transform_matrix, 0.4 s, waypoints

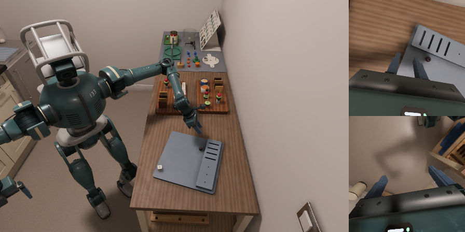R 333 -417 233, 0 0 -100, 0 100 0, 110. L 478 457 94, 39 32 -87, 62 -79 -1, 35. Base. Camera 976 -233 1011, -51 50 -70, 70 72 0
right matrix: -1.000 0.000 0.000 0.333 0.000 1.000 -0.001 -0.417 0.000 -0.001 -1.000 0.233; gripper: 0.110
left matrix: 0.685 0.618 0.386 0.478 0.531 -0.786 0.317 0.457 0.500 -0.012 -0.866 0.094; gripper: 0.035
base: 0.000 0.000 0.000

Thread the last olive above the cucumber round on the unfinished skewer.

right matrix: -1.000 0.000 0.000 0.333 0.000 1.000 0.000 -0.417 0.000 0.000 -1.000 0.233
left matrix: 0.703 0.587 0.401 0.546 0.507 -0.809 0.297 0.400 0.499 -0.005 -0.866 0.067
